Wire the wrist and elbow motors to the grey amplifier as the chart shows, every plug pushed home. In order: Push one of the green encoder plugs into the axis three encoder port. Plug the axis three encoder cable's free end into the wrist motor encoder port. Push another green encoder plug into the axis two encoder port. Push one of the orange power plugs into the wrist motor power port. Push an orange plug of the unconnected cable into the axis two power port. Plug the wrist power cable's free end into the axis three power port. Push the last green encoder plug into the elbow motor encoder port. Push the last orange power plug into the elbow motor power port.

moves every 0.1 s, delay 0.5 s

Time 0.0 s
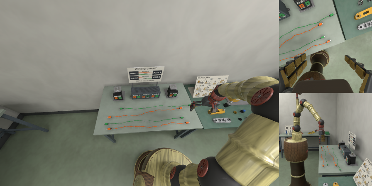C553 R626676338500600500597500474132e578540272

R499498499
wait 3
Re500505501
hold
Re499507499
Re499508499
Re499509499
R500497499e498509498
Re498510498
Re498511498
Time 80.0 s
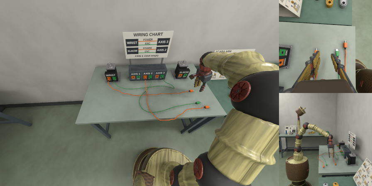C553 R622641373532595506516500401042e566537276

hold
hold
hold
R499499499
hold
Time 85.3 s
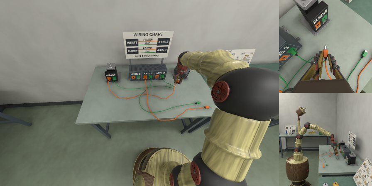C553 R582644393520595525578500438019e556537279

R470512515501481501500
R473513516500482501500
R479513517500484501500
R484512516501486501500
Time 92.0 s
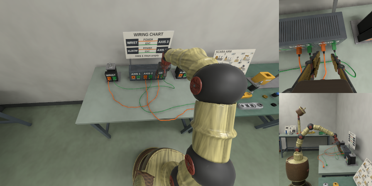C553 R549644411502594534600500495042e550542288

R535492480500519498500
R536495481501520499500
R537497482501520499500
R537498482501519498500
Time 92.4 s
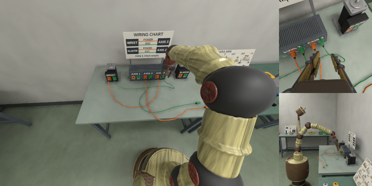C553 R559635402512594533595499469042e551537279

R537499483501519498500
R536501483501519498500
R536503483501519498500
R536504483501519498500
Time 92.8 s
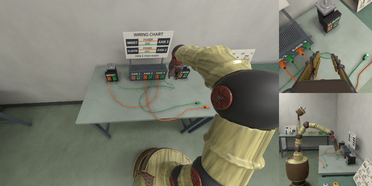C553 R574632395522593530582499443042e553535274

R537505483501519499500
R536506484501519499500
R534507484501519498500
R532509485501518498500
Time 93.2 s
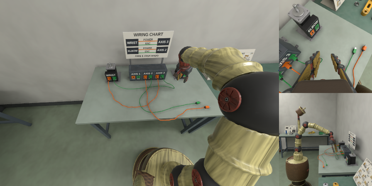C553 R590633387532592524563499422042e556534272

R528510486501516499500
R525510488500514499500
R517507491500510499500
R510504494500506499500
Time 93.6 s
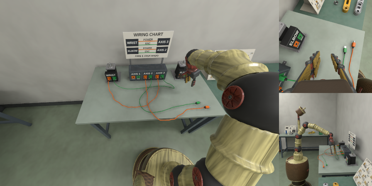C553 R605636381538591515538499408042e559535273

R504500496
hold
hold
hold
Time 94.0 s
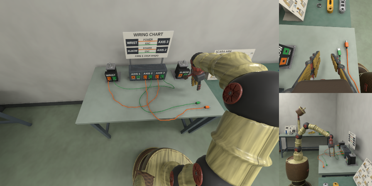C553 R617640375542590506514500401042e562538277

R501506491500498501500
R502513480500496502500
R503522467500493503500
R503528460500491504500
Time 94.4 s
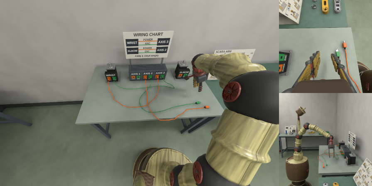C553 R620642374543590504509500400042e563538278

R503532463500492504500
R503531472499494503500
R503526485499497502500
R503518495
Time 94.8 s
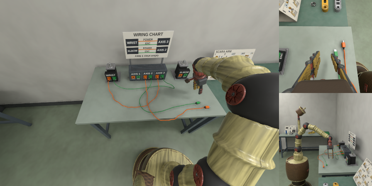C553 R620646368542591505513500401042e563537275

R502509499
hold
hold
hold
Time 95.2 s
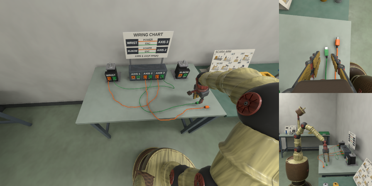C553 R621660355537593509524500403042e564536268

R501503499500500500488
R502508499500500500482
R503508499
R502504499
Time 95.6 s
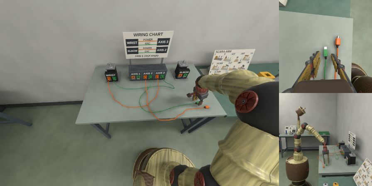C553 R622664355536593509524500403042e565537269

R501501499
hold
hold
R500498499500500500476
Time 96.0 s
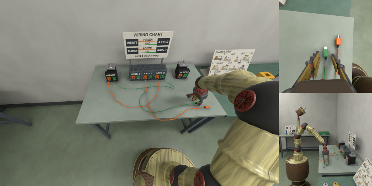C553 R623666355536593509524500403039e566538271

Re502494506
hold
hold
hold
hold
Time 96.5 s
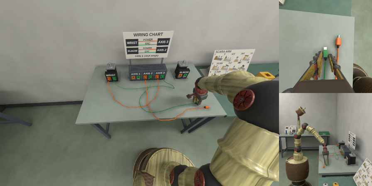C553 R623667355536593509524500403024e566539271

hold
hold
R500499499
hold
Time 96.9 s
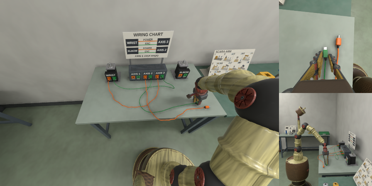C553 R623667355536593509524500403020e566538272

hold
hold
R499495499
R497490499500499500500
